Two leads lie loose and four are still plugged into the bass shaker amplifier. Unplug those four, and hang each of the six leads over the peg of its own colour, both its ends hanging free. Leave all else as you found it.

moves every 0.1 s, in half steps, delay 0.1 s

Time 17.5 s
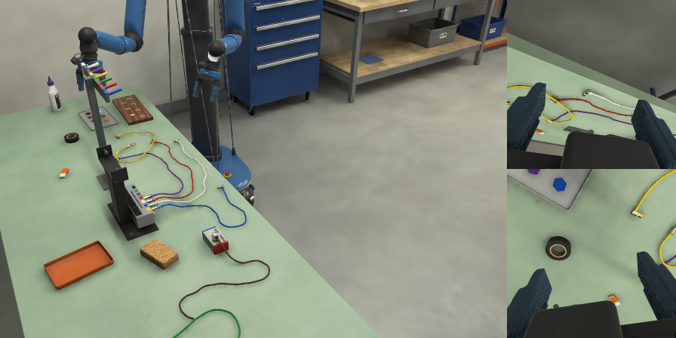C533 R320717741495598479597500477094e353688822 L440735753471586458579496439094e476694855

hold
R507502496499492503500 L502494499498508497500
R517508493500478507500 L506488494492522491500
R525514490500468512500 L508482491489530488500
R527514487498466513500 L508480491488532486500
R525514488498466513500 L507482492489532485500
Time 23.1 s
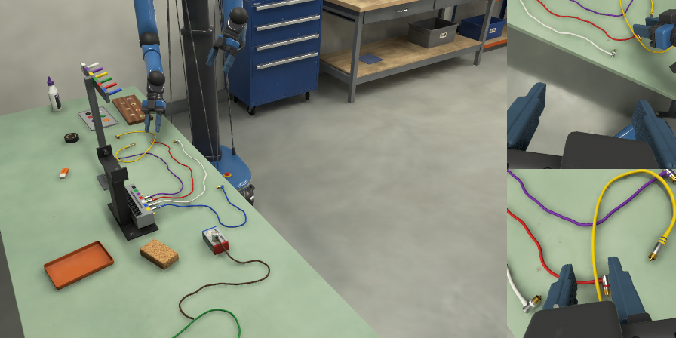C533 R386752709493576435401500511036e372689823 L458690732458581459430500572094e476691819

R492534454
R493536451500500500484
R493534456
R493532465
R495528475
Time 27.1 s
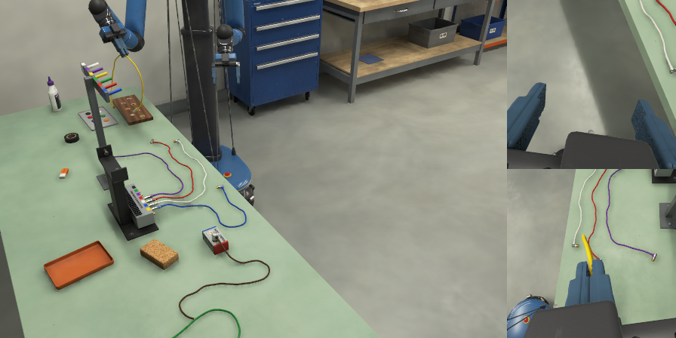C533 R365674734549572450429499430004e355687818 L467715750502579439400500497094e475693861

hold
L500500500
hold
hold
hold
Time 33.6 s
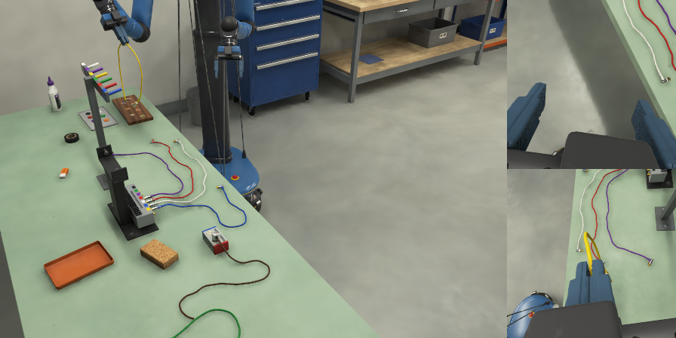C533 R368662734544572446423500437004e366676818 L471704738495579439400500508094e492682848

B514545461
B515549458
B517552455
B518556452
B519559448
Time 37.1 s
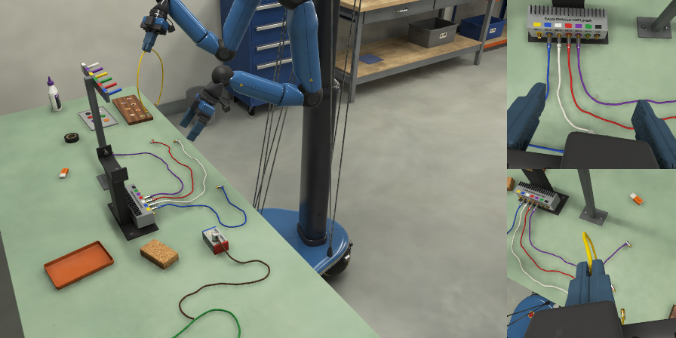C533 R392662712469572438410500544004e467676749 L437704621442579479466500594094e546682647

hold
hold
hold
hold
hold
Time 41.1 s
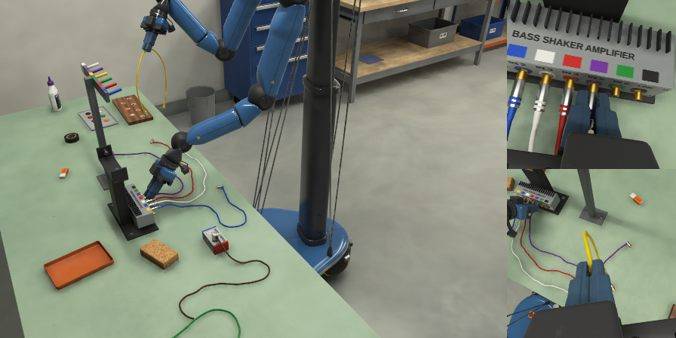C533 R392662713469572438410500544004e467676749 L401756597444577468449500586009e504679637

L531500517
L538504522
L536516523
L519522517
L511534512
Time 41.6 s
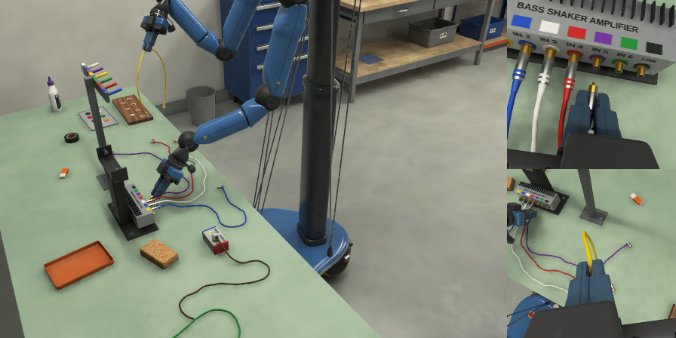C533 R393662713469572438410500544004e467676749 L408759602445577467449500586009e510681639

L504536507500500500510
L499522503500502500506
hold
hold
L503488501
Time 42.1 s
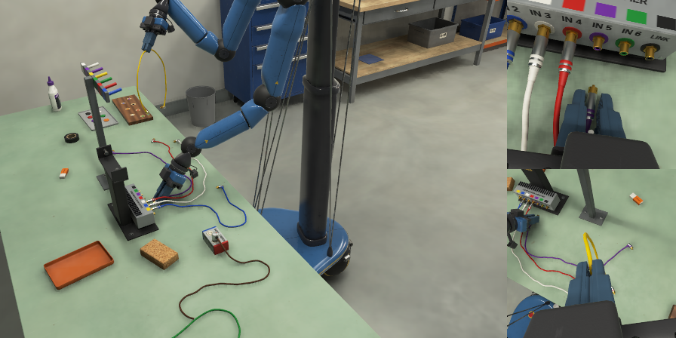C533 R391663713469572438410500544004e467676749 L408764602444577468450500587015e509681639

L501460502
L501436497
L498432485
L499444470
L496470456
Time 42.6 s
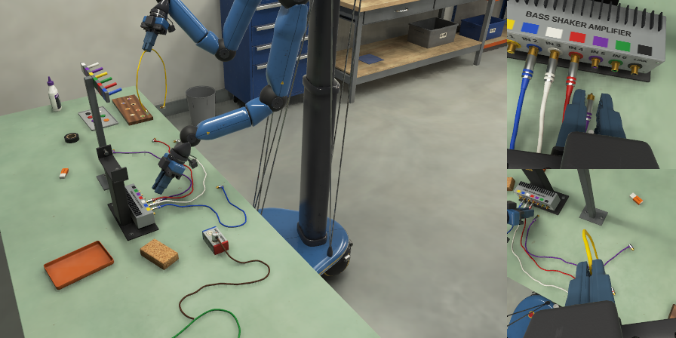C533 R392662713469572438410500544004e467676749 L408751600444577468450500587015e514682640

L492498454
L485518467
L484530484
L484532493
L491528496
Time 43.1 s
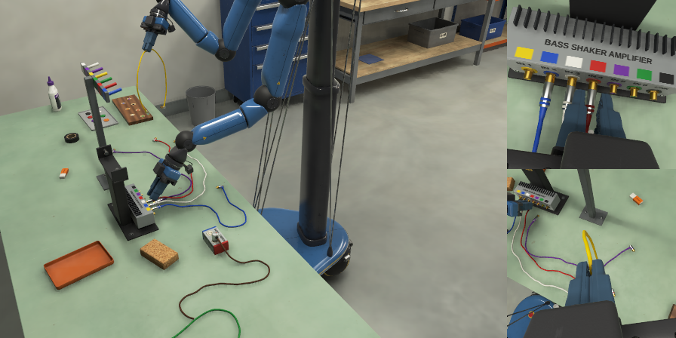C533 R392662713469572438410500544004e467676749 L405755592444577468450500587015e507680636

L496514498
hold
hold
L501500502500500500485
hold
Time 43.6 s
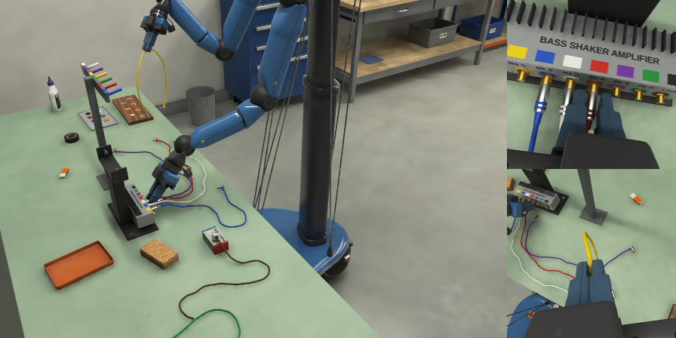C533 R392662713469572438410500544004e467676749 L404757592444577468450500587015e506680636

L500498500
hold
hold
hold
hold
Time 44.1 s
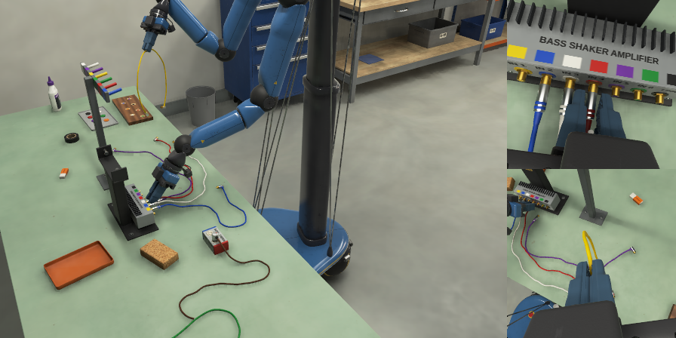C533 R392662713469572438410500544004e467676749 L404756592444577468450500587015e506680636

L500500500
hold
hold
L504500502
L511500507
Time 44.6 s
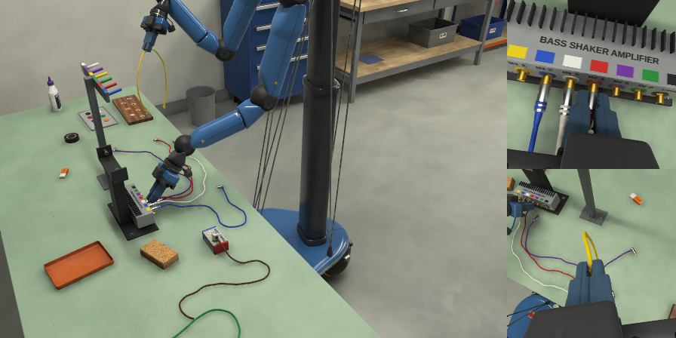C533 R392662713469572438410500544004e467676749 L404756592444576468450500587009e506680636

L520500511
L531500517
L538506522
L539516524
L522522515
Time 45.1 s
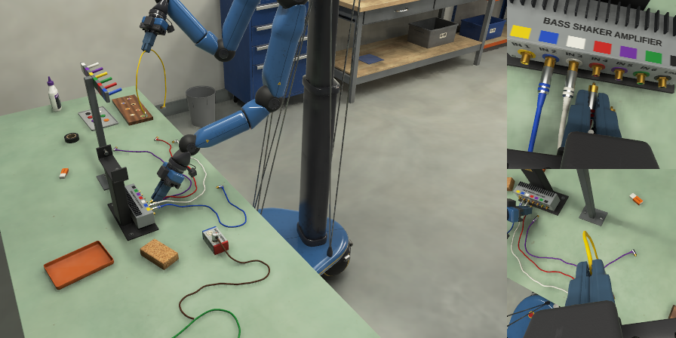C533 R392662713469572438410500544004e467676749 L410758595444577468450500587009e512681638

L511534507
L505536504502500499510
L501520502502500499506
hold
hold
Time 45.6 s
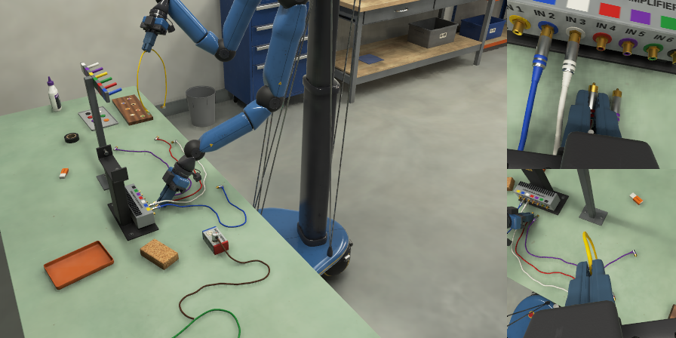C533 R391663712469572438410500544004e467676749 L411764596444577468450500587009e511681638

hold
hold
L500492500
L497466499
L498444497
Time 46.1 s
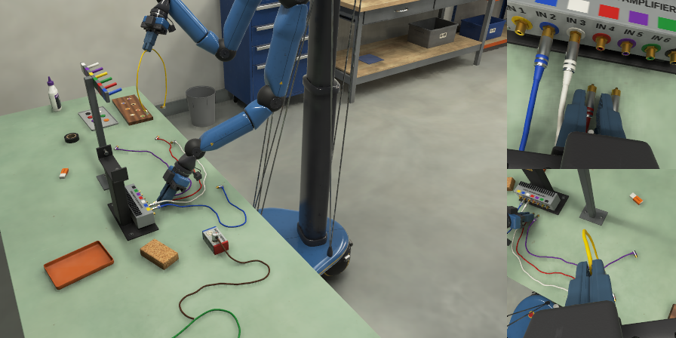C533 R392662713469572438410500544004e467676749 L412762597444577468450499587015e512681638

L500436493
L502440483
L501458465
L498476457
L497490471
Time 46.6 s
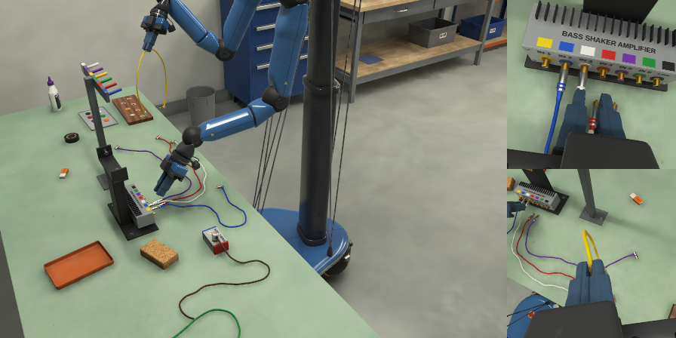C533 R392662713469572438410500544004e467676749 L412748591444577468450499587015e516682639

L498498489
hold
hold
hold
hold
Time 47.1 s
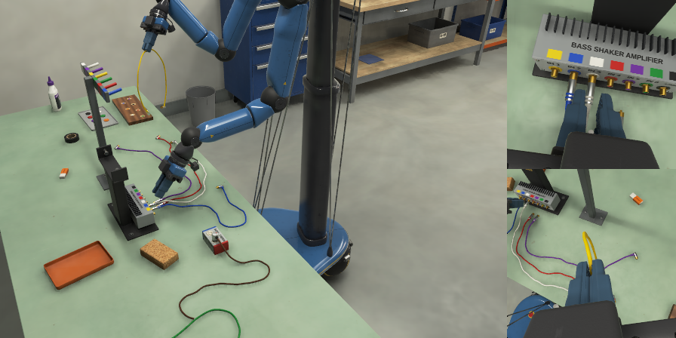C533 R392662713469572438410500544004e467676749 L412747589444577468450499587015e515682638

L501500502
L501500502
hold
hold
hold
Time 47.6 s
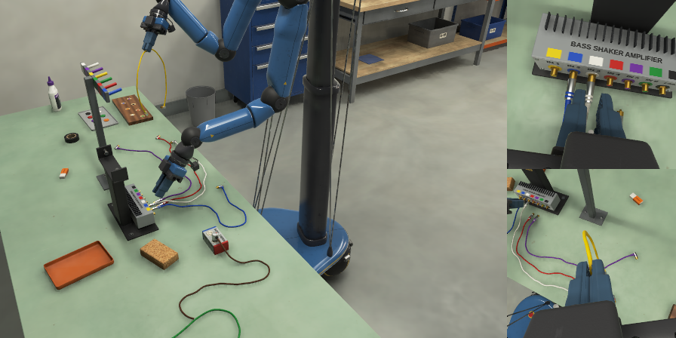C533 R392662713469572438410500544004e467676749 L412747589444577468450500587015e515682638

L500502500
L490518494
L480534489
L479540487
L486536492
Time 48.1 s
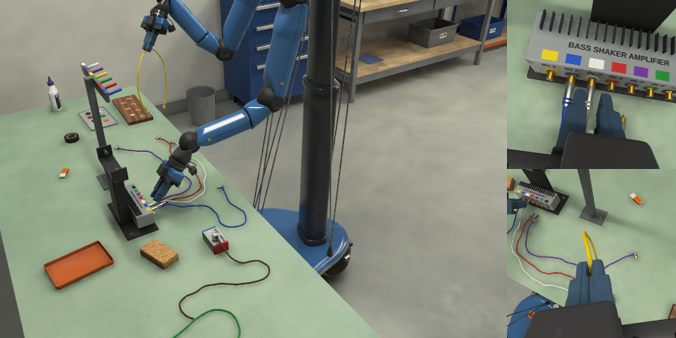C533 R392662713469572438410500544004e467676749 L409753587444577468450500587015e512681636

L494520497
hold
hold
L501498502500500500485
L500500500
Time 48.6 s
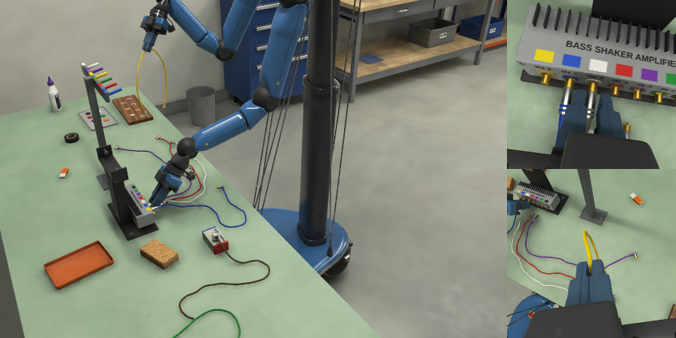C533 R392662713469572438410500544004e467676749 L407756587444577468450500587015e508680635

hold
hold
hold
hold
L501500502
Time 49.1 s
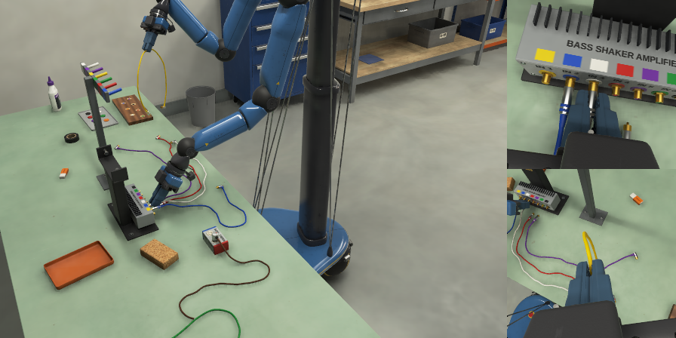C533 R392662713469572438410500544004e467676749 L408756586445577468450500586009e508680635

L508498507
L518498511
L528500516
L536502523
L539512524501500497500
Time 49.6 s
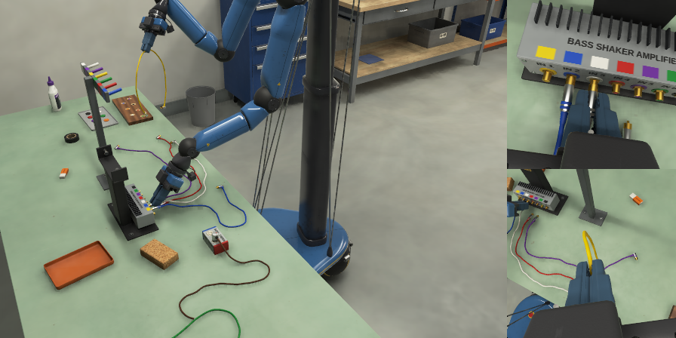C533 R391663712469572438410500544004e467676749 L410757588444576468450500586009e512681637

L528524516
L516532507
L510536501500500500510
L503524498500500500506
hold
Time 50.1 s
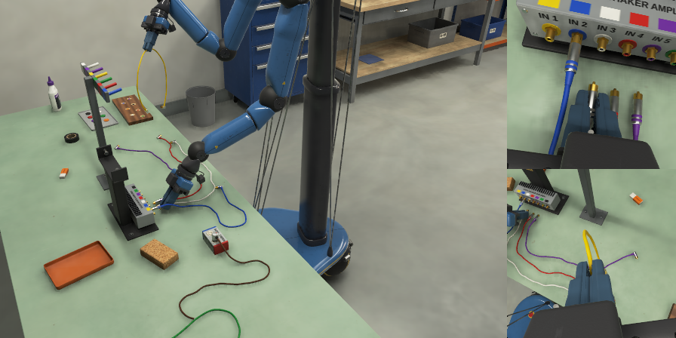C533 R392662713469572438410500544004e467676749 L415764591444577468450500587009e513682637

hold
L504492502
L501466502
L500440500
L498432489
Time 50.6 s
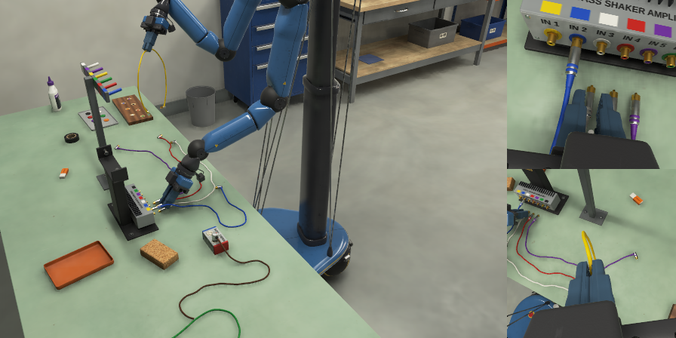C533 R392662713469572438410500544004e467676749 L415757591444577468450500587015e516682639

L497442479
L491466464
L487492457
L484514468
L486528483
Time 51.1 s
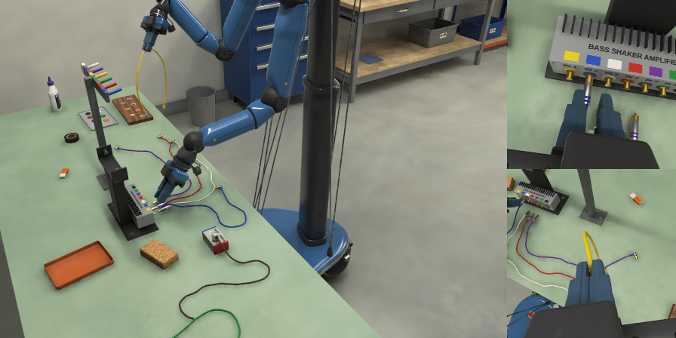C533 R392662713469572438410500544004e467676749 L413750583444577468450500587015e515682637

L486532492
L490528494
L495516499
hold
hold
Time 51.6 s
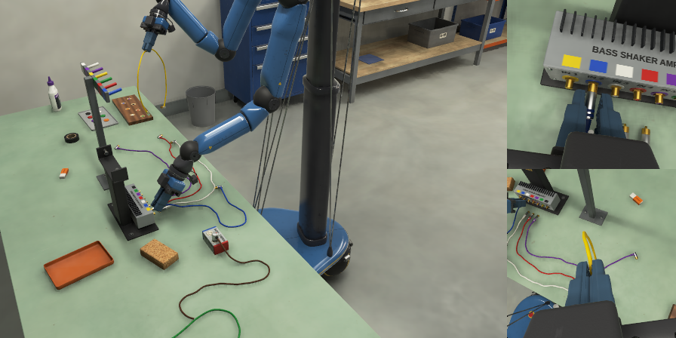C533 R392662713469572438410500544004e467676749 L410756581444577468450500587015e509680633

L503500501500500500485
hold
hold
hold
hold
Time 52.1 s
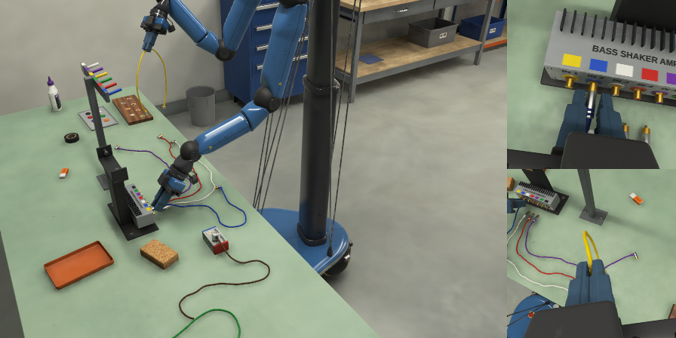C533 R392662713469572438410500544004e467676749 L411756581444577468450500586010e509680634

hold
L501498502
L508498507
L519498512
L529500518
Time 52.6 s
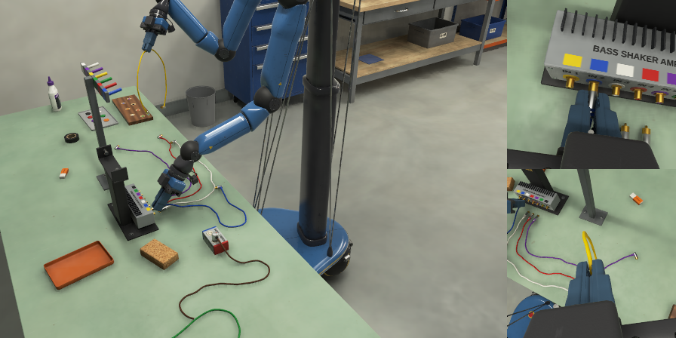C533 R391663712469572438410500544004e467676749 L411756581444576467450500586009e509681634

L535502521
L538512522
L525520511500500500500
L515532503
L510536497500500500510
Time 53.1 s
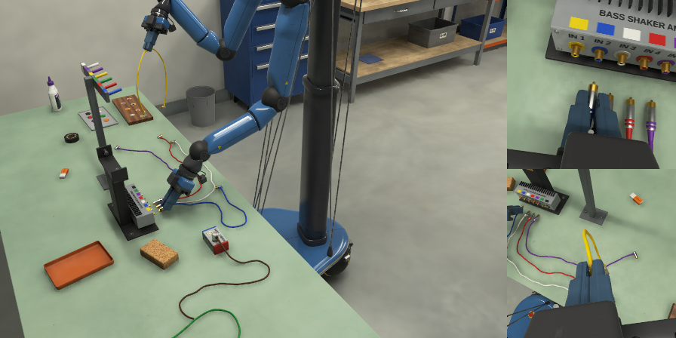C533 R393662713469572438410500544004e467676749 L419761585444577468450500586009e515682637

L503524498500500500506
hold
hold
hold
L503498501
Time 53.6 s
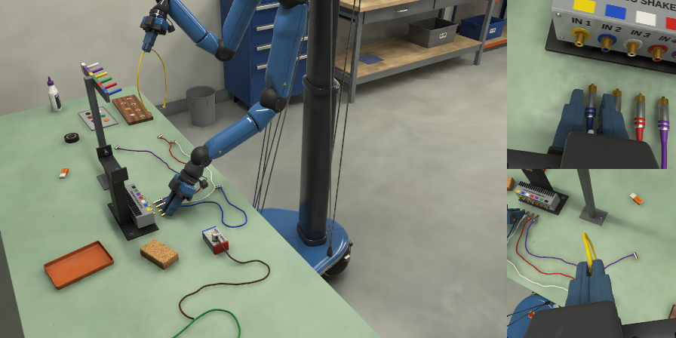C533 R392662713469572438410500544004e467676749 L419764585444577468450500586016e514682636

L502494499
L499464498
L500432500502504499505
L507428505501516497500
L515442510499528498511
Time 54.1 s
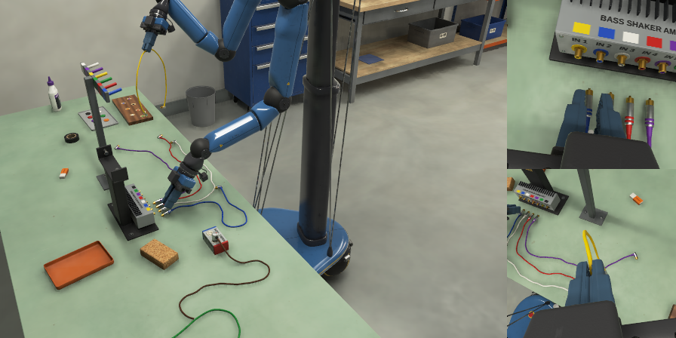C533 R392662713469572438410500544004e467676749 L419752585444577471454500589015e520683639

L517460513499534498500
L514474513500536500516
L514484513500536500500
L516486512499536498506
L517486513499538498500
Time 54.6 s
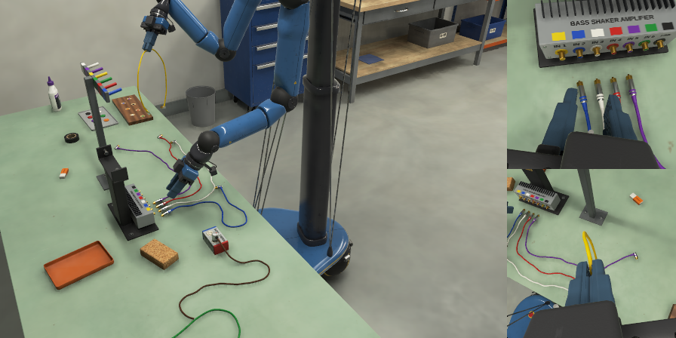C533 R392662713469572438410500544004e467676749 L424745589438578490486501599037e524683640

L518486515499538498505
L518486515499536498500
L519488512499536498506
L519488512502536499500
L519486512502536499505
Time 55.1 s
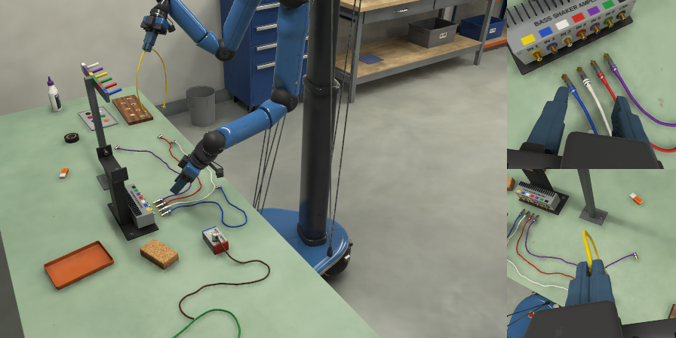C533 R392662713469572438410500544004e467676749 L429741593439578512521501598048e523683638

L519488512499536498500
L521488513499536498505
L521486513501536497500
L520486511501536497506
L520488511499536498500
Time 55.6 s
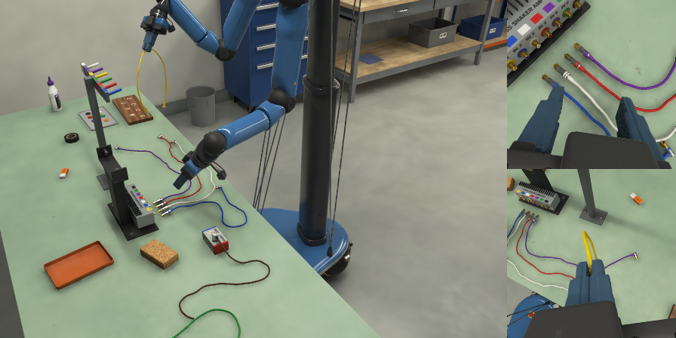C533 R392662713469572438410500544004e467676749 L434738596447579530550501587064e521683636

L521488513499536498505
L523486512501536497500
L523488512501536497506
L522488510499536498500
L522486510499536498505
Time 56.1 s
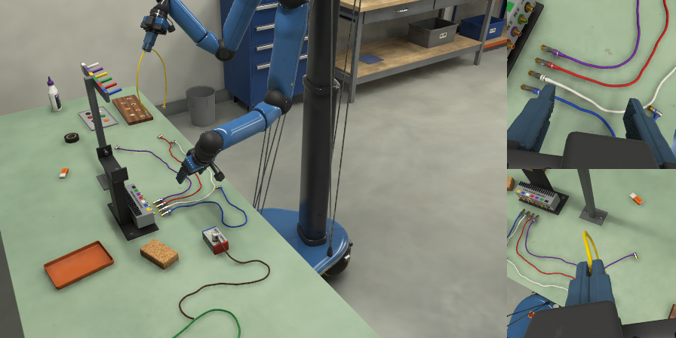C533 R392662713469572438410500544004e467676749 L440735599461580545576501565075e518682631

L522486510501536497500
L519488510501532497500
L513492506499520498500
L505496501500508500500
hold
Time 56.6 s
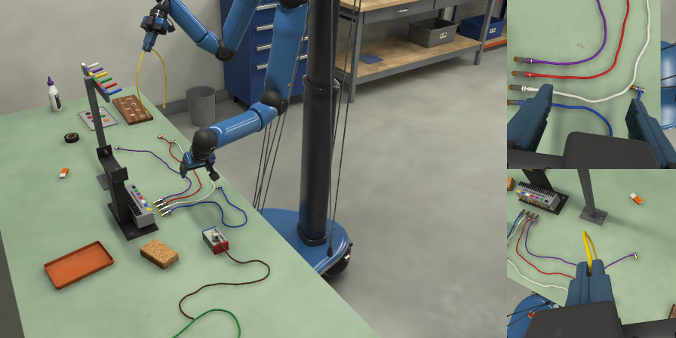C533 R392662713469572438410500544004e467676749 L445732601475581553591500542080e514681628

hold
hold
hold
R492496466500490500500
R482492434500482500500
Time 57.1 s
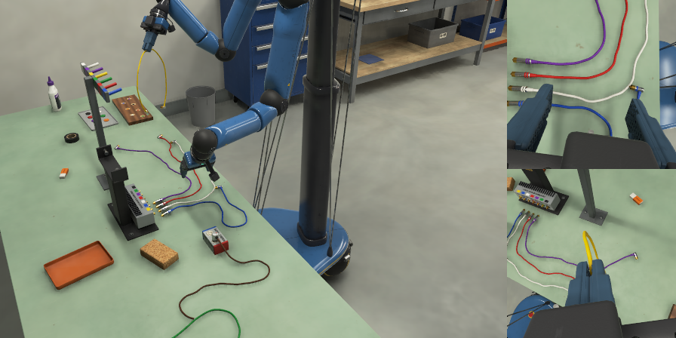C533 R392662712470572437410500544004e467676749 L445732601475581554591500542080e514681628

R479490420502480499500
R479492420500478500500
R480490421500478500500 L500500500
R481490423500480500500
R482490425501480502500
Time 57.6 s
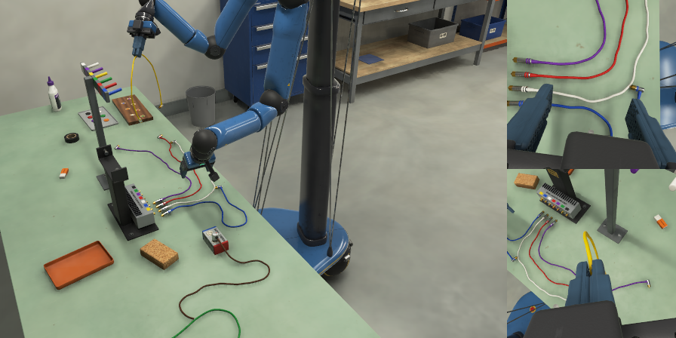C533 R386660690484573433403500524004e457670741 L445732601475581554591500542080e514681628

R482490425501478502500
R481490423500478500500
R480490421500480500500
R480490421500480500500
R482490429500480500500
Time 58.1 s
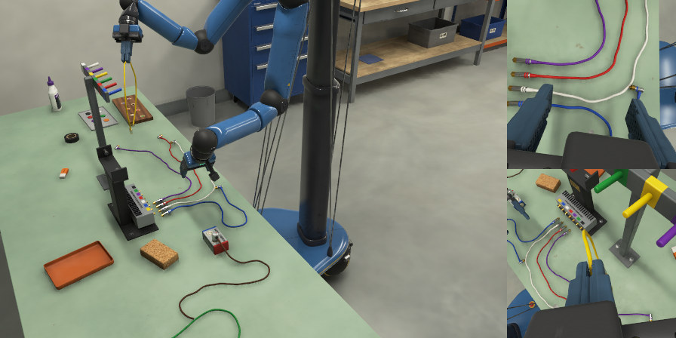C533 R380658667499573432400500502004e444658728 L445732601475581554591500542080e514681628

R489492458501488502500
R497496488
R501498502498500501500
hold
hold
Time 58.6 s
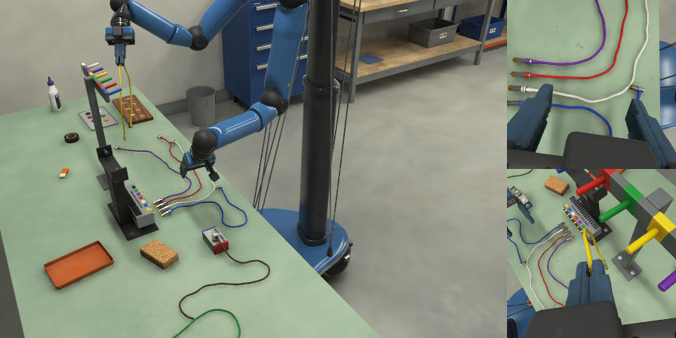C533 R379657661502573432400500496004e442655725 L445732601475581554591500542080e514681628

hold
hold
hold
R482500489500502500500 L482512536500494500493
R465502479500504500500 L462524570500490500485
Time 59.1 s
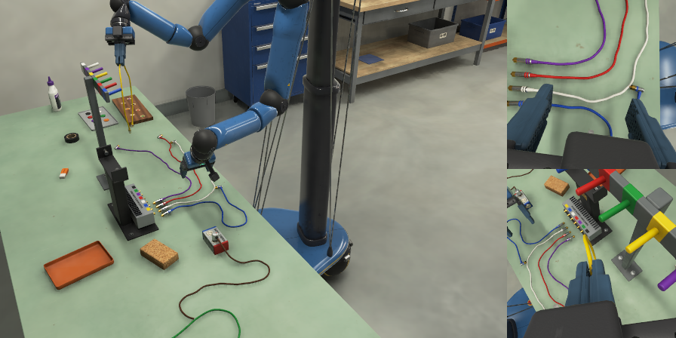C533 R378657661502573432400500497004e442655725 L444732602475581553590500543080e514681628

R455502475500504500500 L456528583501488502500
R455502475 L456528583501488502486
R462502478500496500500 L456528583503488501500
R468504481501490502500 L456528583503488501493
R475504485501484502500 L458528582501488502500
